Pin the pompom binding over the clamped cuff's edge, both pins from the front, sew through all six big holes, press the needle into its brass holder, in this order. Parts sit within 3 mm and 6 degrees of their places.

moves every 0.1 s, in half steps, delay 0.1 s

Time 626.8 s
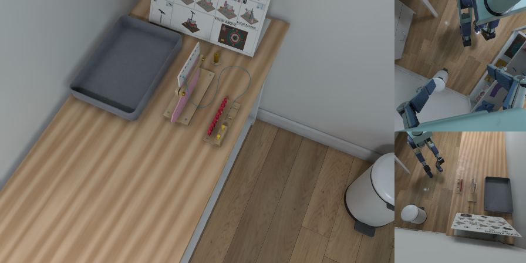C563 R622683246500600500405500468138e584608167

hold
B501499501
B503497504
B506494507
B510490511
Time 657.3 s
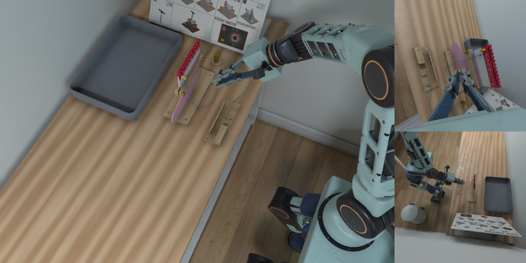C563 R510719403424564509441425529008e575614334

R493488531517510533500
R495490530519512532500
R496492528520512530500
R495492530520512530500
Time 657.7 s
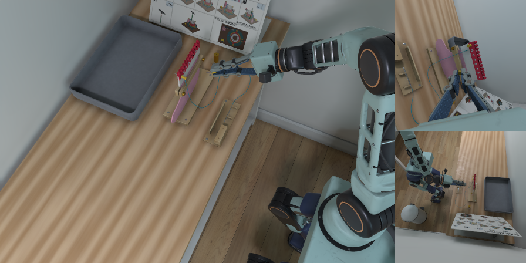C563 R508716410412542522462410521008e575618342

R495492530520512530500
R496492531520512530500
R496492528519512532500
R495492527517512530500e477544554
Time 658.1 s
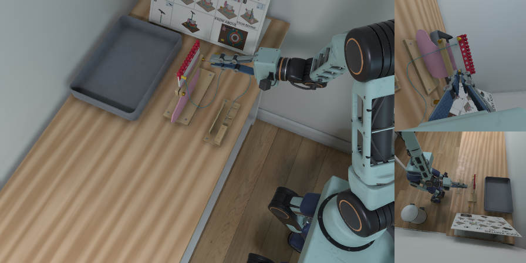C563 R508715416408517535485402509008e572625353

R498492524516512526500
R498496513511506514500
hold
hold
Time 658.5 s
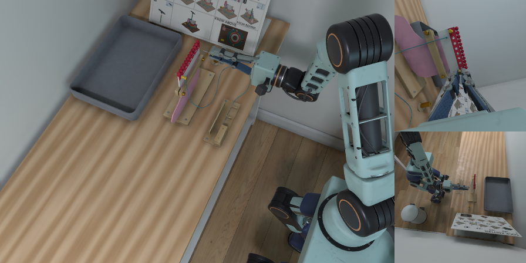C563 R507713420409500541500400500008e569631360

hold
R493498504
R487494509497500500500
R484496509
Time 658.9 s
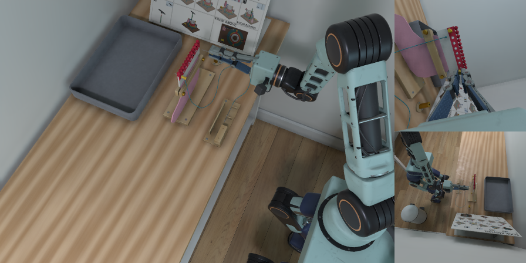C563 R506713421409500541500400501008e569631360

R487500507
R486500505
R486500505
hold
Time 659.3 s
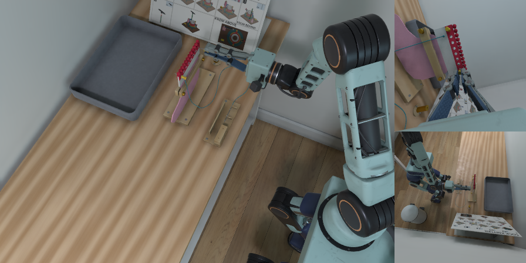C563 R503713422409500541500400501008e568631360

hold
hold
R493502504504500504500
R487504507507500510500
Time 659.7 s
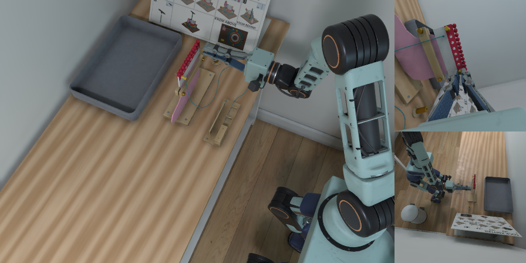C563 R502713423409499541501400500008e567632361

R483504508505500514500
R484504507504500513500
hold
R497502503501500501517
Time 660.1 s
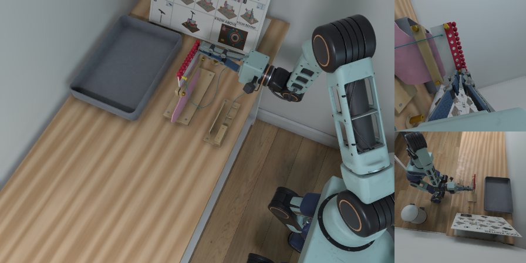C563 R499713424410489541510401496008e565638366

hold
hold
hold
hold
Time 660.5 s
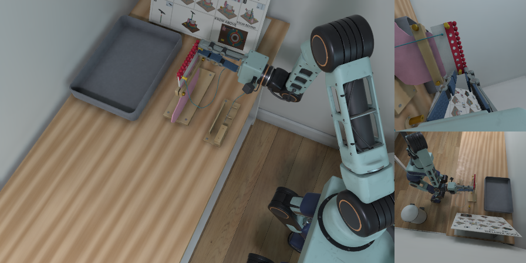C563 R499714424409489541510401496025e565638366

hold
R520500489
R539500480499500499500
R543500479493496490500
R535502478488492481500
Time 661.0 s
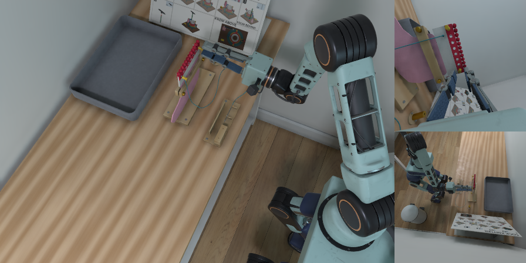C563 R504714422409491541508400497025e568635364

R525504480484490474500
R515506483483488470500
R510504485481488468500
R510504485481488468500
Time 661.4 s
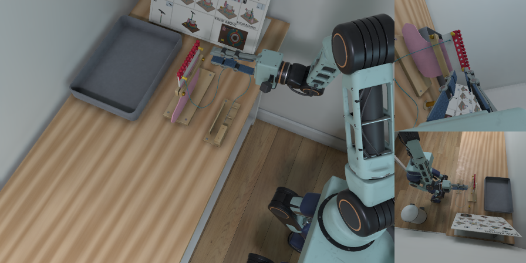C563 R509714418407514533488401509025e572625353

R510502485481488468500
R512502486483490470500
R512504486483490470500
R513504485481488468500
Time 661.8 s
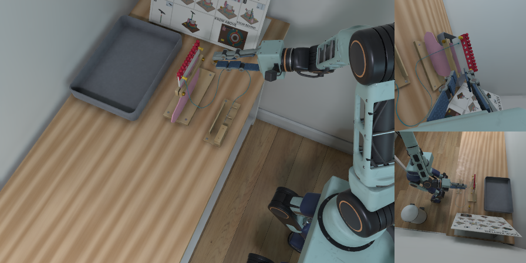C563 R512715414412542520462410522025e574618343

R513504485481488468500
R510506485481488468500
R510508485480490470500
R509512483477490470500
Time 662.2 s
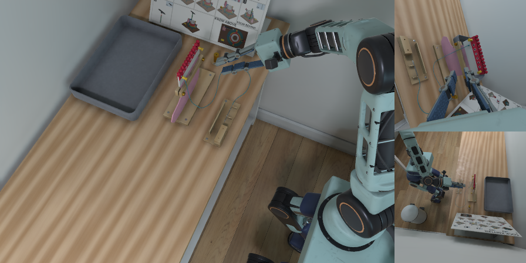C563 R514716411421561507442423529025e574617338

R509514483477492472500
R508518485475492471510
R506520483474492472500
R508522485474494472500
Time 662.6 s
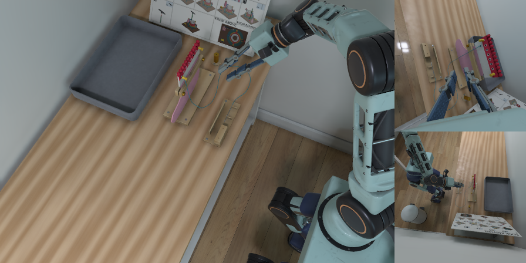C563 R516719407437577490426443536027e568619341

R506522483475494474500
R505522482474494475500
R506524483473494474500
R508526485473494474500
